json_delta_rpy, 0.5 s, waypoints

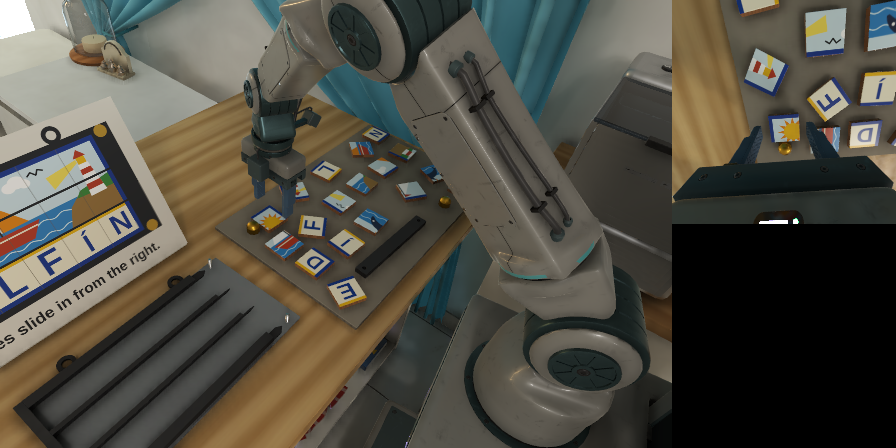R 557 -133 53, 1 -1 -100, -98 18 -1, 62. Camera 189 395 626, 29 -66 -70, -87 -48 9

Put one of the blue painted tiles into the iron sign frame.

{"arm": {"position": {"x": 2.4, "y": 11.7, "z": -20.6}, "rotation": {"roll": 0.0, "pitch": 0.0, "yaw": -0.5}, "grip": 0.51}}
